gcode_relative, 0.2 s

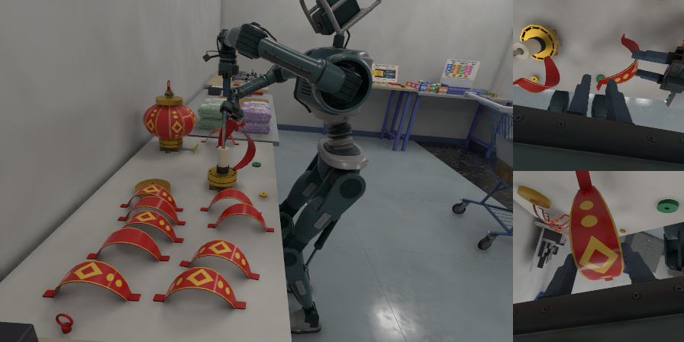R 417 -186 920, -4 88 -47, -82 -30 -49, 61. L 434 -83 1085, 0 1 -100, -14 -99 -1, 22. Base. Camera 331 1190 1319, -3 -91 -41, -100 0 8

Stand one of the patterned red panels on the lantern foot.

T1 G91 G1 X6.8 Y7.4 Z7.8 A8.8 B11.0 C-3.9 S57.0
T2 G91 G1 X3.1 Y-9.2 Z-7.9 A-0.1 B0.2 C4.8 S22.3
